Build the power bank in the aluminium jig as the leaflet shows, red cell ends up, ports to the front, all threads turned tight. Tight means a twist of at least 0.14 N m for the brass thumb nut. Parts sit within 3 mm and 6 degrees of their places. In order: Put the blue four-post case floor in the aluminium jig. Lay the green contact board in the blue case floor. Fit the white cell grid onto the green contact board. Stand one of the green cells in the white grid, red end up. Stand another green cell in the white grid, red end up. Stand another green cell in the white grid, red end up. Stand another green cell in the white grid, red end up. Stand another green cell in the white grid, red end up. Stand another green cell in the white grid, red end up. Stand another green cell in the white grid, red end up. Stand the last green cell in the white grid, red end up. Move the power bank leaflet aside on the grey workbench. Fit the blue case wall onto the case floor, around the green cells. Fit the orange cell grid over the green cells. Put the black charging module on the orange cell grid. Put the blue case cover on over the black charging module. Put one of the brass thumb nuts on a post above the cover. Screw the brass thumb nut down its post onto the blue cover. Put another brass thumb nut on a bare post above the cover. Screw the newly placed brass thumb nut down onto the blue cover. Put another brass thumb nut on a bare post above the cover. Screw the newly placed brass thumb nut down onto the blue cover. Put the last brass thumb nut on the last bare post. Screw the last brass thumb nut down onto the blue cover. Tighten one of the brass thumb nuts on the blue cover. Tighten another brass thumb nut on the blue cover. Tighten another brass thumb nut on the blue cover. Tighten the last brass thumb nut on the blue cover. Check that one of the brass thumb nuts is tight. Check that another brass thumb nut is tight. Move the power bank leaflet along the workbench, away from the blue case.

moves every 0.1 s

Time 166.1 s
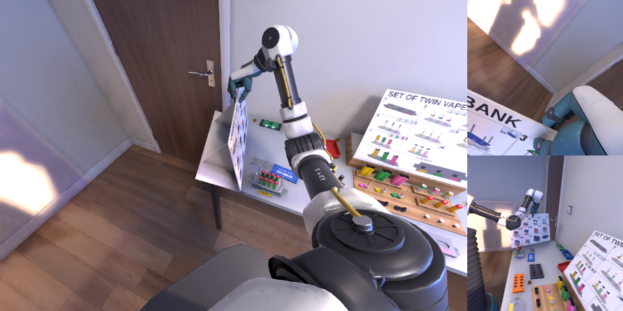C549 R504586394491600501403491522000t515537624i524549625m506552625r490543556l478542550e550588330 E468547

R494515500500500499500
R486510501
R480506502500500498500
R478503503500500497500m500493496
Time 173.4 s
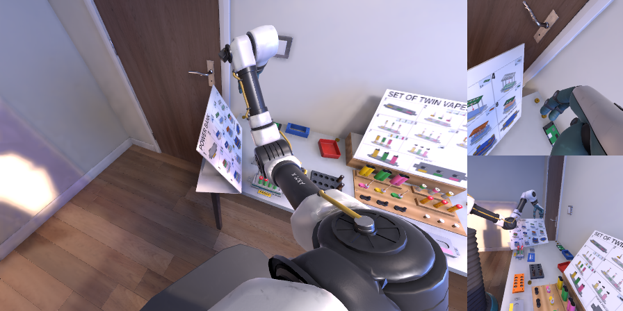C549 R511586405503600497482504598065t515507624i524586626m506586625r490540566l479539560e529593329 E468547

R518515501502518501500
R517526501502517501500
R513538500502513501500
R509545500501510500500
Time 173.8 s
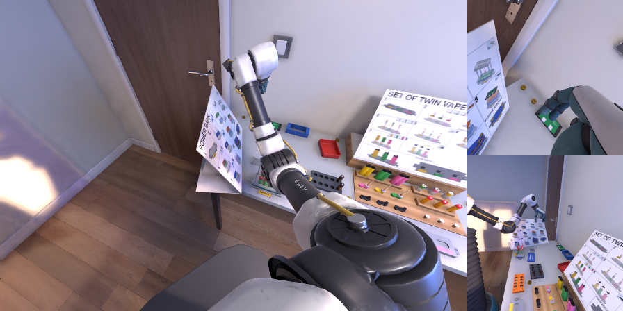C549 R518594406500600499507501600065t515507624i524587626m506587625r490540566l479539560e534601325 E468547

R505542499501505500500
R501531499
R500516498
R499505498500500500500
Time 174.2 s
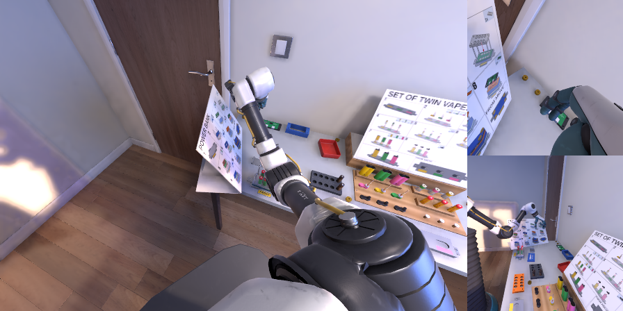C549 R520611406500600500513500599065t515507624i524587626m506587625r490540566l479539560e538608319 E468547

hold
hold
hold
B501499500
B507493496
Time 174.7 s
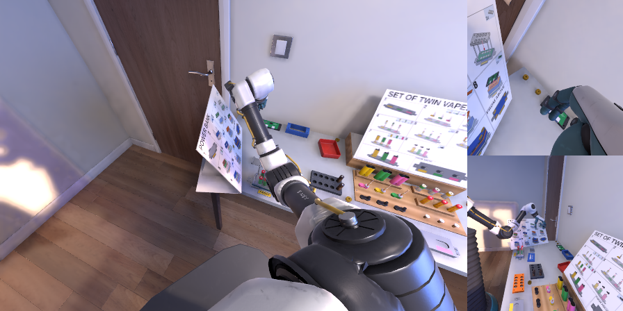C549 R520611407500600500513500599065t515507624i524587626m506587625r490540566l479539560e538608319 E468547

R500498499 B517483490
B527473484
B533468482
B531469483
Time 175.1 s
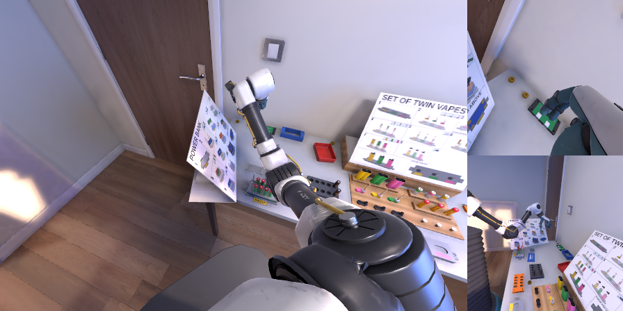C549 R521611408500600500513500599065t515507624i524587626m506587625r490540566l479539560e540608323 E468547

B525475486
B513487492
hold
hold
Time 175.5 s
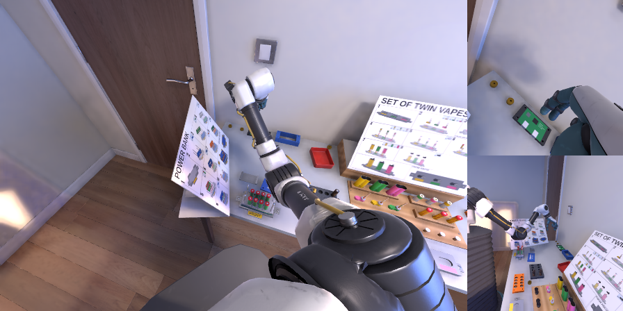C549 R520611404500600500513500599065t515507624i524587626m506587625r490540566l479539560e537608316 E468547

hold
hold
hold
hold
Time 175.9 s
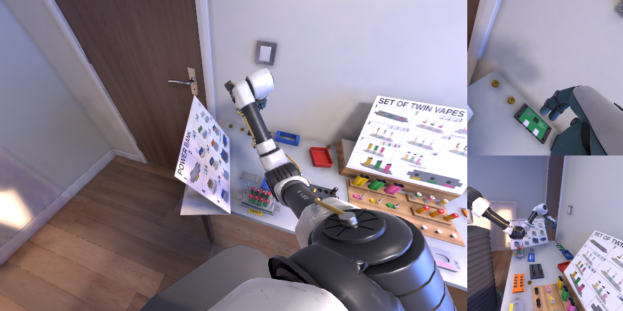C549 R520611407500600500513500599065t515507624i524587626m506587625r490540566l479539560e538608319 E468547

hold
hold
hold
hold
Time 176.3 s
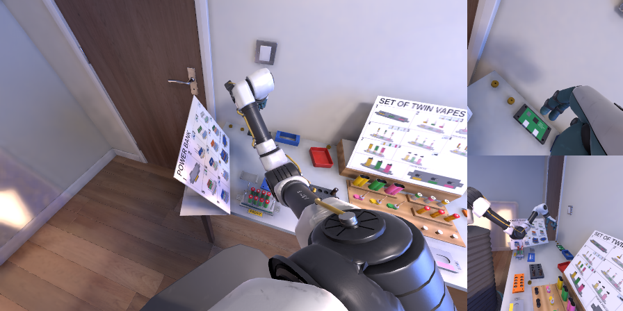C549 R520611406500600500513500599065t515507624i524587626m506587625r490540566l479539560e538608319 E468547

R515498504500501500500
R530498508500503500500
R544498511500505500500
R550498513500505500500
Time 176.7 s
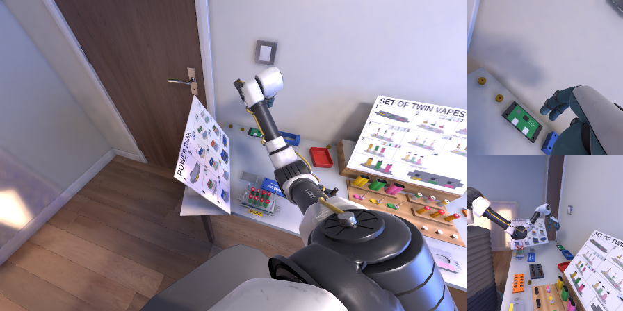C549 R531611410500600500517500599065t515507624i524587626m506587625r490540566l479539560e547605320 E468547

R553498514500505500500
R552498514501505500500
R552501514501505500500
R551506514501505500500
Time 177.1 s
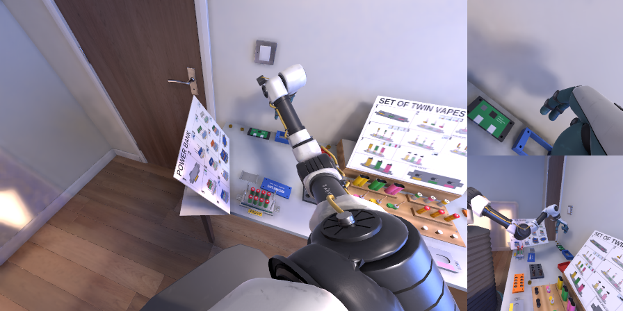C549 R552612416500600500524500597065t515507624i524587626m506587625r490540566l479539560e561598321 E468547

R547516513500505500500
R541526511500505499500
R531537508
R522546505501502499500
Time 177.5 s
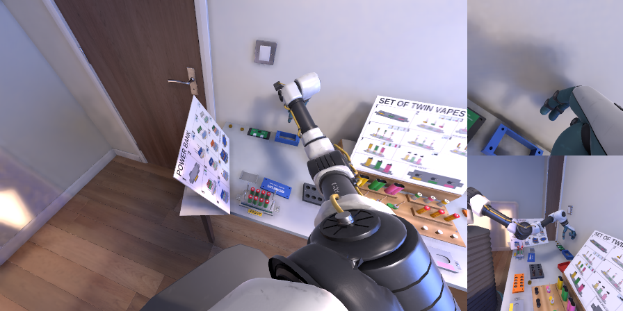C549 R569623422500600499530501595065t515507624i524587626m506587625r490540566l479539560e567596320 E468547

R511551501
R506554501m500505500
R501549502m500506500
R499537502m500507500
